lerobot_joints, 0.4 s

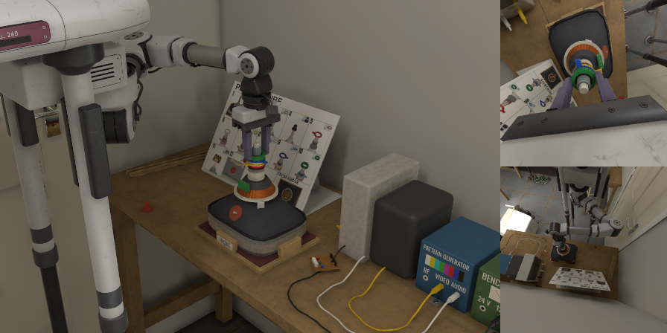R joints -53 95 80 132 79 93 14, 582 -86 1006, 0 -1 -100, -100 8 0, 43. Torso joints 679. Base. Camera -332 -1087 1635, 60 67 -44, 75 -67 0
{"j1.pos": -52.6, "j2.pos": 95.5, "j3.pos": 80.2, "j4.pos": 131.8, "j5.pos": 79.4, "j6.pos": 93.3, "j7.pos": 14.4, "grip.pos": 39, "t1.pos": 679.4, "forward.pos": 0.0, "left.pos": 0.0, "turn_left.pos": 0.0}

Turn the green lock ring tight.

{"j1.pos": -52.7, "j2.pos": 95.3, "j3.pos": 80.1, "j4.pos": 131.9, "j5.pos": 79.9, "j6.pos": 93.6, "j7.pos": 17.7, "grip.pos": 34, "t1.pos": 679.4, "forward.pos": 0.1, "left.pos": 0.0, "turn_left.pos": 0.0}
